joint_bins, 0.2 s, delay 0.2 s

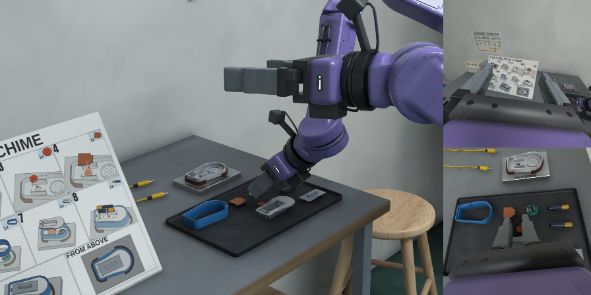R joints 120 10 36 114 39 77 119, 524 -153 48, 61 -36 -71, -50 -86 0, 23. L joints 133 111 77 137 77 40 -9, 473 325 426, 92 -39 -8, -40 -90 -17, 94. Torso joints 714. Base. Camera 374 1195 684, 15 -91 -37, -99 -15 -4

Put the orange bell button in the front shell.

121 126 126 125 123 127 132 61 128 128 128 128 128 128 128 255 128 128 128 128
